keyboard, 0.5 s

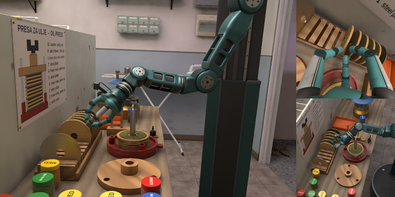R -199 272 897, -71 71 0, 1 0 100, 21, tips 0 -19 153, 17 10 152, -16 9 152. Base. Camera 374, 1 20 98, 100 -4 0

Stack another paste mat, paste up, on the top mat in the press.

> a16 f14 q1 x8 thumb 0 6 -1 index -4 -3 -1 middle 4 -3 0
